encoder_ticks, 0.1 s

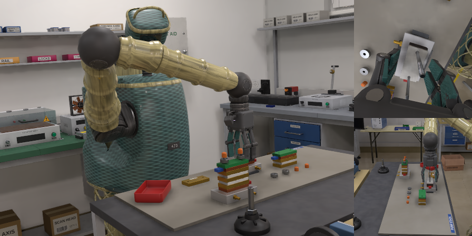R joints 127 27 67 122 -63 -70 -2, 544 24 74, 0 1 -100, -100 7 1, 64. Torso joints 408. Camera 1482 -972 410, -78 61 -15, 62 78 -6
3489,2358,2814,3437,1328,1248,2022,64,408

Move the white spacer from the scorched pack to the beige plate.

3489,2358,2814,3438,1328,1248,2023,24,408
